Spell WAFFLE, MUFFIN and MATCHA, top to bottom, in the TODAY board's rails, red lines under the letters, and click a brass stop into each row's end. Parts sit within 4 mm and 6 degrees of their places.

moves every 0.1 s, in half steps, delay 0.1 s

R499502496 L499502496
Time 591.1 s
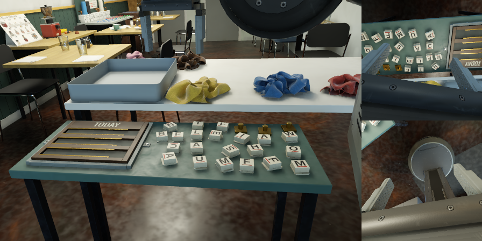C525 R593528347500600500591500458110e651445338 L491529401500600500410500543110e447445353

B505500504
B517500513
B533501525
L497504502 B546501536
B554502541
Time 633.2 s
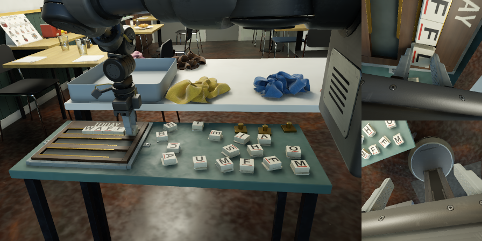C525 R590528381500600500597500475110e651447384 L451601454502599510515490598033e446502394

L495508503486500504500
L477502506
L461500507498500501500
L450500507
L452500508
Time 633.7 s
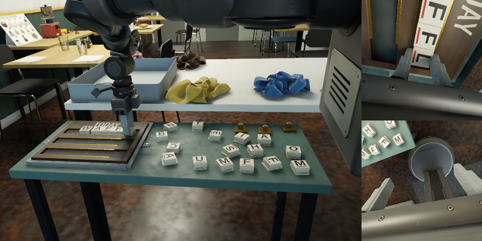C525 R590528381500600500597500475110e651447384 L448602455500600500515500599033e453503401

L470500506
hold
hold
hold
L500500500500500500511
hold
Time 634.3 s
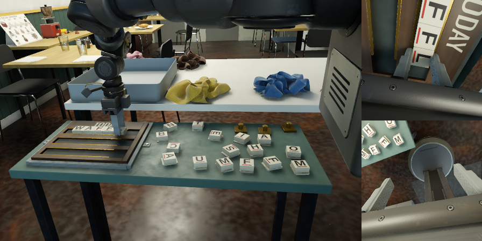C525 R590528381500600500597500475110e651447384 L441602456500600500515500599033e454504402

hold
hold
L500496500
L502476499
L509458499500502500500
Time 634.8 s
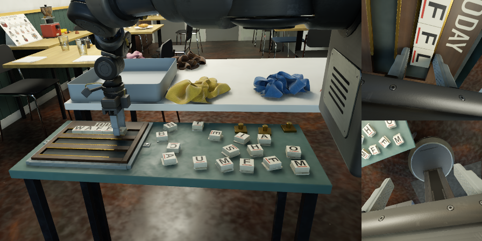C525 R590528382500600500597500475110e651447384 L441601456500600500515500599044e454503402

L529460497500514500500
L556478494500532500500
L589492489500556500500
L612498488500574500500
L630498485500584500500e511482512
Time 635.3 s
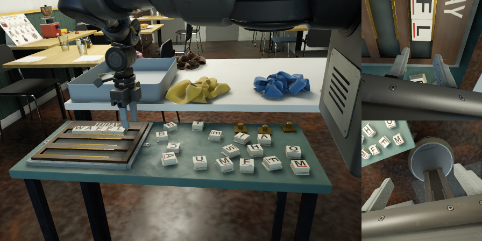C525 R590528381500600500597500475110e651447384 L457596454500600500547500588044e451498400

L633500483500586500500e522482522
L636498484499586498500
L634500485499586498500
L637500485500588500500
L636502484500588500500
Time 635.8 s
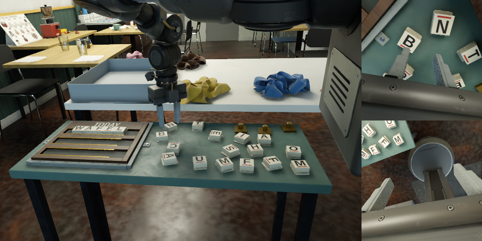C525 R590528381500600500597500475110e650446384 L486596451500600500591500541044e457495405

L633504483500586500500e569490553
L627508485499582498500
L605516488499566498500
L578522491499550498500
L542518494500528500500
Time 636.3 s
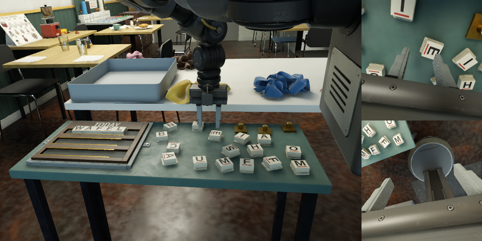C525 R590528381500600500597500475110e650446384 L518599447500600500596500472044e476495419

hold
hold
hold
hold
L501520502
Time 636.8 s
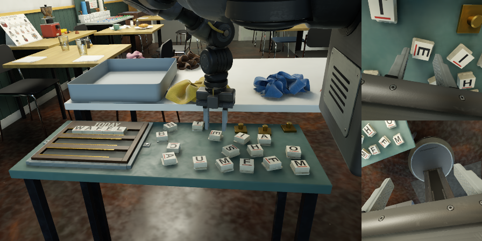C525 R590528381500600500597500475110e650446384 L520600447500600500595500467044e477496420

L501536502
L500534500
L500516500500500500460
L500504500500500500460
L502500499500500500460
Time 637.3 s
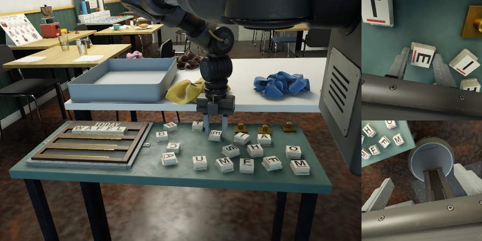C525 R590528382500600500597500475110e651446384 L520605447500600500595500467034e479499420

L500498500500500500490
L500494500500500500490
L497470499500500500490
L490446499500496500500
L471436503502480499500
